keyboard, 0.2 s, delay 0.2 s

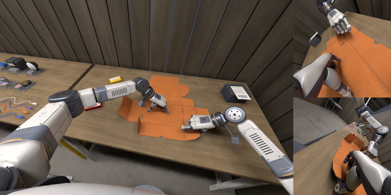R 230 574 269, -17 98 3, -98 -17 13, 29, tips 16 16 107, 16 78 107, 6 44 74, -10 40 66, -22 39 59. L 73 580 411, 1 100 1, -99 1 13, 74, tips 15 14 122, 16 -106 123, 6 -43 74, -10 -40 66, -22 -39 59. Base. Camera 592, 0 74 67, 100 0 0

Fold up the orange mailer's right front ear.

R> a35 r9 w5 x1 L> x15 index 0 1 0
